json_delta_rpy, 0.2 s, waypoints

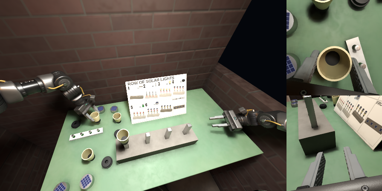R 451 -432 104, 9 94 -32, 99 -4 15, 35. L 518 307 91, -14 -35 -93, -96 27 4, 54. Base. Camera 131 -1 664, 70 -1 -71, -2 -100 0

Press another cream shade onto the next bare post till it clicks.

{"right": {"position": {"x": -0.5, "y": -0.3, "z": 0.1}}, "left": {"position": {"x": -10.4, "y": -19.8, "z": 50.0}, "rotation": {"roll": -3.1, "pitch": 7.2, "yaw": 3.8}, "grip": 0.40}, "base": {"forward": 0.4, "left": 0.0, "turn_left": 0.0}}
